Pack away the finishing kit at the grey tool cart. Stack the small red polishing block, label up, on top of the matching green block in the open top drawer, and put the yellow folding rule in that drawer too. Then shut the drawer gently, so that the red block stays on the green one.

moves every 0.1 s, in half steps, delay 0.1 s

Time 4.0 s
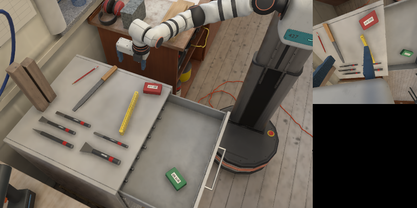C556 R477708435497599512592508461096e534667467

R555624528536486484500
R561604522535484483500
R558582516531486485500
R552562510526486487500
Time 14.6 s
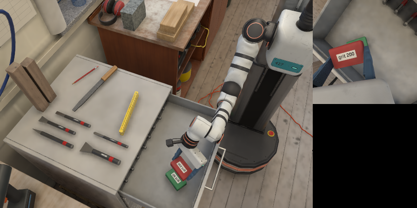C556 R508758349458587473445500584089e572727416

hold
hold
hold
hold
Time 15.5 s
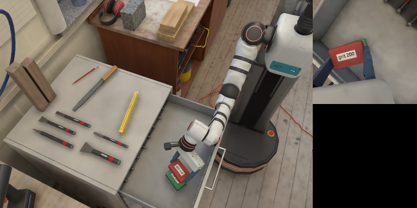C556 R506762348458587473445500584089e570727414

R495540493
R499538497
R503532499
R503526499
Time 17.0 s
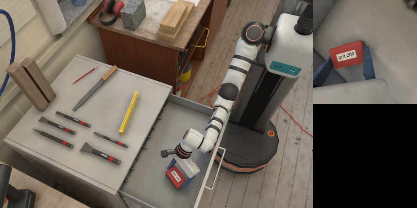C556 R503775346458587472445500583089e569725412

R499502502502500501510
R498502504
R500502504500500500500
hold
hold
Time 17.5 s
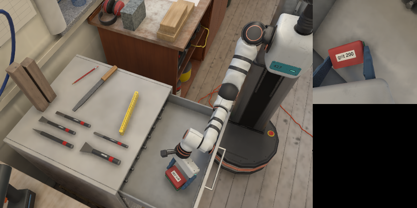C556 R503776346458587472445500583096e569726413

hold
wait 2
R501478498
R500456500500502500500
R493448508497508496500
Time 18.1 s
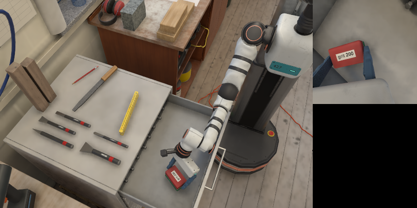C556 R503773346458587472444500583096e569726413

R485450515493516492500
R479464522491526488500
R474482527492530486500
R473488528490532485500
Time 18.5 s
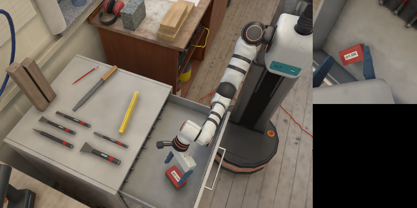C556 R500763349460588473455507589096e566725414

R475488529490532485500
R476488530489530487500
R476488530489530487500
R477490533490532485500
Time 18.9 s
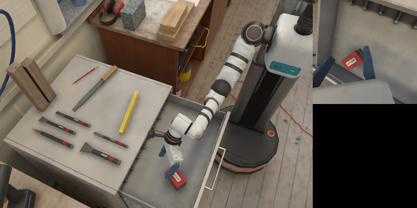C556 R493760356464590475479519596096e561724417

R478490531490532485500
R478490531492530486500
R478488531491530488500
R478486531489532487500
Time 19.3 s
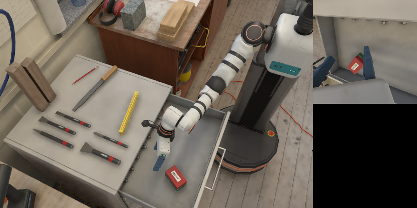C556 R488758363469592476506527596096e555722420

R480488532490532485500
R482488533490530485500
R482488533491530488500
R482488533491532488500
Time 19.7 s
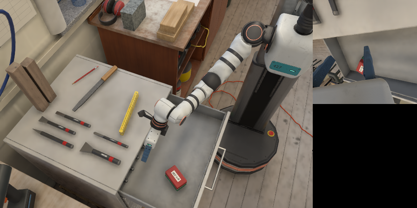C556 R483755370473593476532533589096e550720424

R482490533490532485500
R483492534490530485500
R483492534491530488500
R483496534491532488500
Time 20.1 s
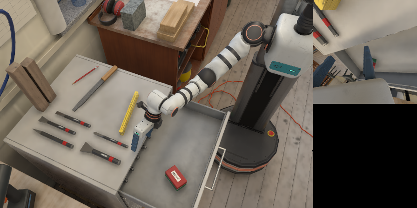C556 R478753378477594474557534575096e546718429

R483498534490532485500
R483498534490530485500
R483496534490530485500
R484494537490532485500
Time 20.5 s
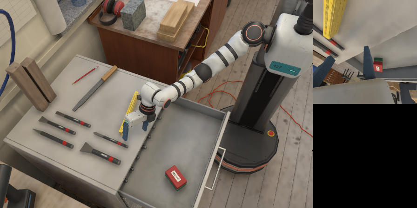C556 R474752385481594472577532556096e542717434

R484492537491532488500
R484492537491530488500
R485490535490530485500
R485488535490530485500
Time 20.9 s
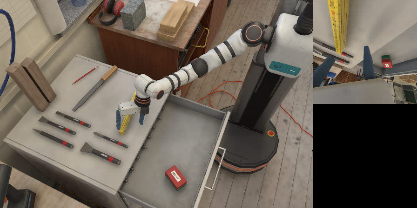C556 R470750393484594469591526533096e538714441

R484486537489532487500
R486486538491532488500
R486486538492530486500
R486484538490530485500
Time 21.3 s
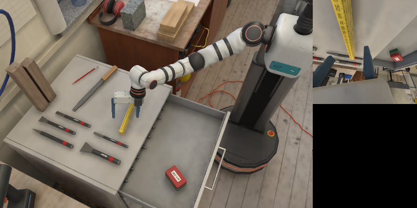C556 R466747401486593465598517507096e535711447

R489484537489530487500
R490486535492528489500
R493486530492526489500
R496488523493520492500
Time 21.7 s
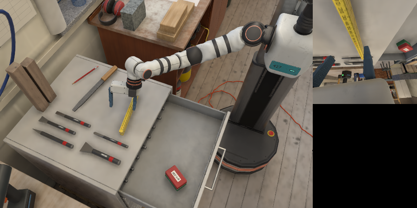C556 R462744409488591462598506483096e533708452

R497492519497514494500
R500496512497508496500
hold
R504500502500502500500
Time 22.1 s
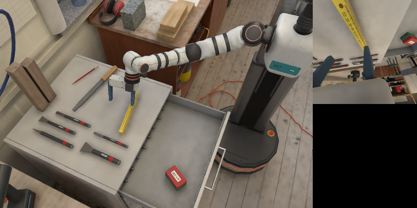C556 R460742413488591459596500471096e532706455

hold
hold
hold
hold
R506500501
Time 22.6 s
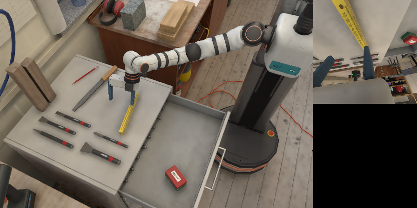C556 R460742413488591460596500470096e532706455

R508500502
hold
hold
hold
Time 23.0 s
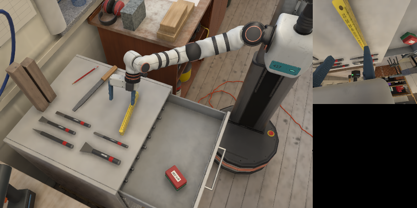C556 R461742413488591460596500470096e532706456

R506516501500498500460
R506532501500498500460
R504542500500500500460
R504542500500500500460
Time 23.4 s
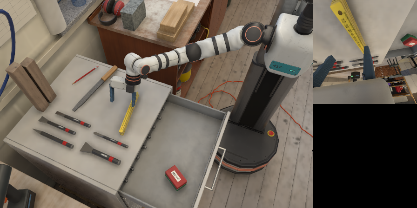C556 R461746413488591459596500471085e533707456

R504536500500500500468
R504530502
R504522502
R503514499
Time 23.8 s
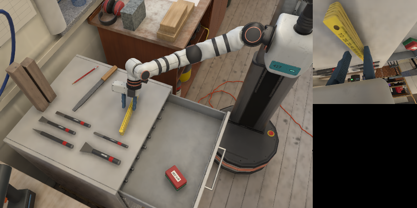C556 R461754413489591459596499471041e534710456

R503506499
hold
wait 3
R502500501
hold
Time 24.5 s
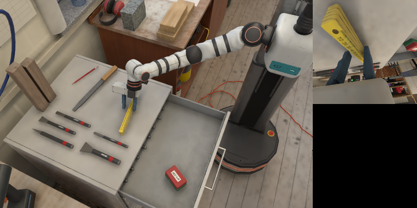C556 R461755413488591459596499471041e534710455

hold
R499500502499500502460
R496500503
R497502501
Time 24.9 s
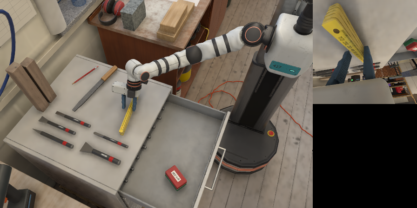C556 R461755414488591459596500471041e534710455

hold
R502500501502500501500
hold
hold
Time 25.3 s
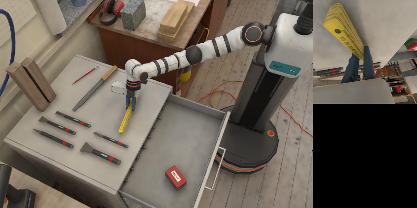C556 R460755414488590459596500471016e534709454

hold
R504480502
R506462497
R527464472502494501500
